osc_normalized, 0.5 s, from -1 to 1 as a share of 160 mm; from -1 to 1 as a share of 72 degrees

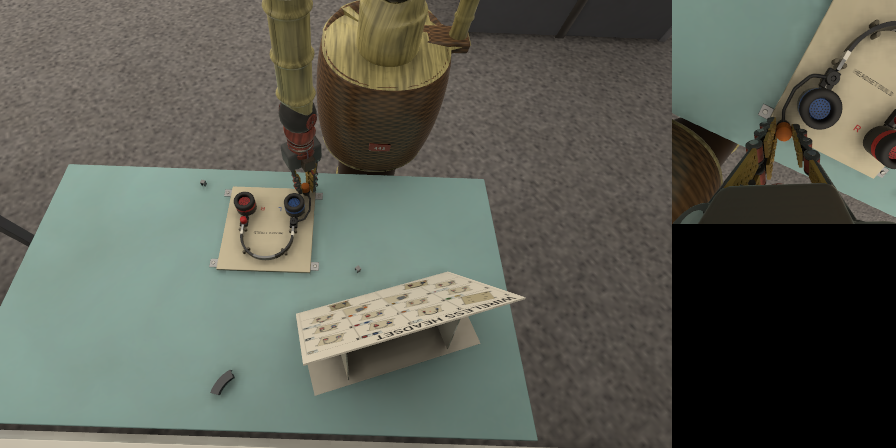R 289 -209 51, 0 0 -100, 51 -86 0, 24. Base. Camera 851 -122 887, -47 1 -88, -3 100 2

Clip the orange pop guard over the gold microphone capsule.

[0.001, 0.011, -0.001, 0.000, 0.000, 0.000, 0.99, 0.000, 0.000, 0.000]
